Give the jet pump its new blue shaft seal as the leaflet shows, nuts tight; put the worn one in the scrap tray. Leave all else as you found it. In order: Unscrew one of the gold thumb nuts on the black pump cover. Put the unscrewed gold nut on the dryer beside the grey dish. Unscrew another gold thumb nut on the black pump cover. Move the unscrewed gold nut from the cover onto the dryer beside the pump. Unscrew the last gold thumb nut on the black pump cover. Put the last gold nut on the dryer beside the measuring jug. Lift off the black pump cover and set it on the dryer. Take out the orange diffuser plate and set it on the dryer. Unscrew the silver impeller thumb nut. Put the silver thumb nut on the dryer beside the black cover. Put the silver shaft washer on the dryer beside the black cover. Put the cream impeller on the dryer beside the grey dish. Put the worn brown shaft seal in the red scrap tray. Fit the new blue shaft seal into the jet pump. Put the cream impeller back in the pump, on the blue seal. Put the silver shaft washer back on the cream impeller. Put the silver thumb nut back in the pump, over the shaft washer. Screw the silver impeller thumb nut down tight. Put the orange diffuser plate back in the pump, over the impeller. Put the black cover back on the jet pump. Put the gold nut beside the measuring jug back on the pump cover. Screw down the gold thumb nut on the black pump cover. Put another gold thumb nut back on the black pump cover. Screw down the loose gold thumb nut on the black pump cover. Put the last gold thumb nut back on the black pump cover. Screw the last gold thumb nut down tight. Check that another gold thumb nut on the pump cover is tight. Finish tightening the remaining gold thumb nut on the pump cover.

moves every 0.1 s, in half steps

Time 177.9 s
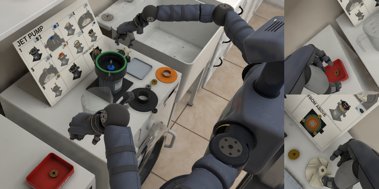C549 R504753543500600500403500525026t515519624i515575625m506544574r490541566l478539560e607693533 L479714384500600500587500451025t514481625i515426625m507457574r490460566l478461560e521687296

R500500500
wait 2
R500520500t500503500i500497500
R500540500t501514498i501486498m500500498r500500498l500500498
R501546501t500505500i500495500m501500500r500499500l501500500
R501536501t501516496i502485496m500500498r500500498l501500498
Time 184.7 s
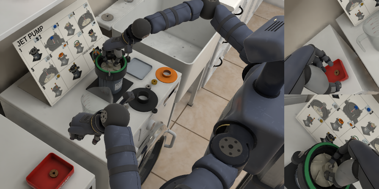C549 R492731487500600500403500525008t515531624i516563625m507545563r490543556l478542551e586678522 L479714384500600500587500451025t514481625i515426625m507457574r490460566l478461560e521686296

Rt500499500i500501500
Rt500498500i499502500
Rt500497500i499503500
Rt500496500i500504500
Rt500491500i500507500m500498503r500498504l500498504
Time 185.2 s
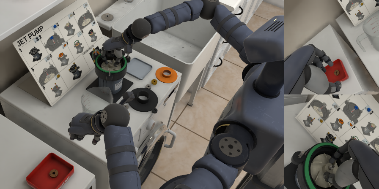C549 R492731487500600500403500525013t515528624i515567626m507545563r490543556l478542551e585678522 L479714384500600500587500451025t514481625i515426625m507457574r490460566l478461560e521686296

Rt501490500i500506500m500499504r500499503l500499503
Rt501489500m500499509r500498507l501498506
Rt501495500m500499507r500499504l501500503
Rt500501500m500500506r500500504l500500503
Rr500500502l500500502
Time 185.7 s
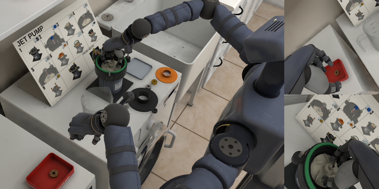C549 R492731487500600500403500525024t515519624i515572626m507543573r490541563l478540557e585678522 L479714384500600500587500451025t514481625i515426625m507457574r490460566l478461560e521686296

Rr500500502l500499503
Rm500500501l501500501
R500496500r500500502l501500501
R500482500r500499501
R500464500r500499501
R501450499
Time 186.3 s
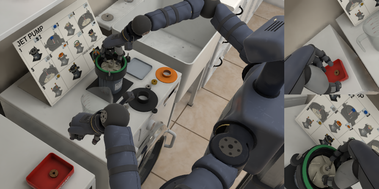C549 R492726487500600500403500525023t515520624i515572626m507543574r490540566l479539559e586677522 L479714384500600500587500451025t514481625i515426625m507457574r490460566l478461560e521686296

R506442500
R532442502500502500500
R565448504e550466524
R592468506500504500500
R606488507
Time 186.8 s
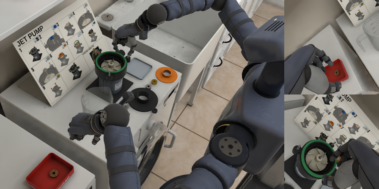C549 R506714488499600500404499527023t515520624i515572626m507543574r490540566l479539560e595670526 L479714384500600500587500451025t514481625i515426625m507457574r490460566l478461560e521686296

R612504507500504500500
R607514505500504497500
R593538505500504497500
R575568503499504499500
R549594503499504499500e534538512
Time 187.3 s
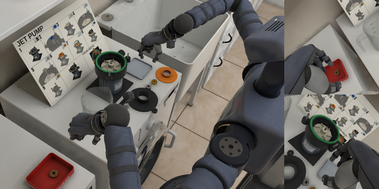C549 R531725489499600500405499531023t515520624i515572626m507543574r490540566l479539560e615675534 L480714384500600500587500451025t514481625i515426625m507457574r490460566l478461560e521686296

R530606502e514542506
R517610500500504500500e506546506
R514608500500504500500
R508588500
R504564499
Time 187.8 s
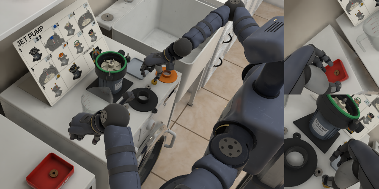C549 R535751489500600500406500533023t515520624i515572626m507543574r490540566l479539560e617687536 L479714384500600500587500451025t514481625i515426625m507457574r490460566l478461560e521687296

R503540500
R500520500
R500508500
R500502500
hold
hold
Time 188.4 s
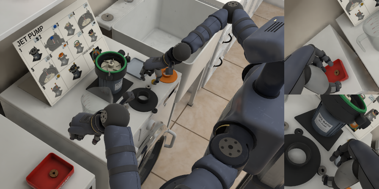C549 R535755489500600500406500533023t515520624i515572626m507543574r490540566l479539560e617690536 L479714384500600500587500451025t514481625i515426625m507457574r490460566l478461560e521687296

R500520500
R500540500
R500546500e492516497
R500534500
R500518500
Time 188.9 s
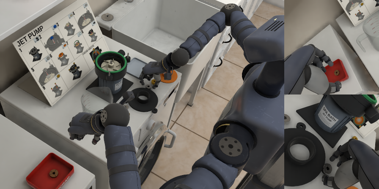C549 R535763489500600500406500533023t515520624i515572626m507543574r490540566l479539560e615693535 L479714384500600500587500451025t514481625i515426625m507457574r490460566l478461560e521686296

R501508499
hold
hold
Rt500504500i500495500
Ri500494500
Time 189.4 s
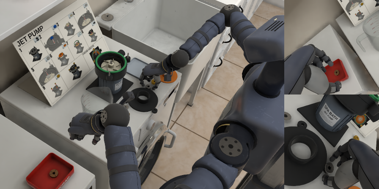C549 R535764489500600500406500533020t515522624i515570626m507543574r490540566l479539560e615694535 L479714384500600500587500451025t514481625i515426625m507457574r490460566l478461560e521686296

Rt500504500i500494500
Rt499504500i500494500
Rt499504500i500494500
Rt500504500i501494500
Rt500501500i500498500
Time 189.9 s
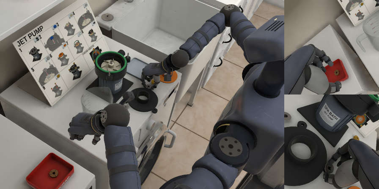C549 R535764489500600500406500533012t515527624i515563626m507543574r490540566l479539560e615694535 L479714384500600500587500451025t514481625i515426625m507457574r490460566l478461560e521686296

Rt501504499i501494498
Rt501508498i501490497m500500498r500500497l500500498
Rt501512497i502488496m500500497
Rm500500497r500500497l501500497
Rt501512497i502488496m500500497r500500497
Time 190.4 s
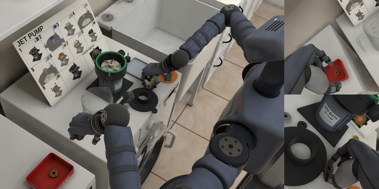C549 R535764489500600500406500533010t515527624i516561625m507543571r490540563l479539557e615694535 L479714384500600500587500451025t514481625i515426625m507457574r490460566l478461560e521686296

R500496500m500500497r500500497l501500498
R500478500m500500497r500500497l500500498
R500456500
R497428500i502489497m500500497r500501497l500500498
R494404500
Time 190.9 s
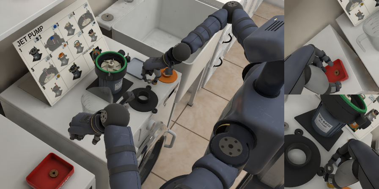C549 R534753489499600500406499533010t515527624i516562626m507544567r490540559l479539554e616690536 L479714384500600500587500451025t514481625i515426625m507457574r490460566l478461560e521686296

R489394500m500500497r500501498l500501498e499442499
R486394500
R483394500i501488496m500501498r499501498l500501498
R479396498
R458410496
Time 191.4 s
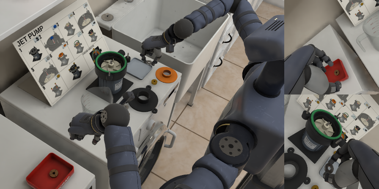C549 R529724489499600500406499533011t515528624i515561626m507544564r490541556l478541551e615677535 L479714384500600500587500451025t514481625i515426625m507457574r490460566l478461560e521686296

R432430496m500501499r500502499l500501499e443462477
R410462495e426474471
R395488495e420488468
R393504495500502500500e415498463
R397506496e422502461
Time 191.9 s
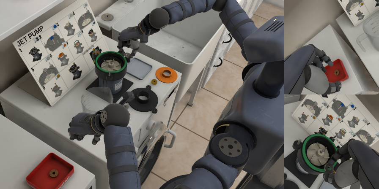C549 R507718488501600500406501533011t515528624i515561626m507545563r490543555l478542551e596671527 L479714384500600500587500451025t514481625i515426625m507457574r490460566l478461560e521686296

R414506497
R436504497
R463502499
R482502501
hold
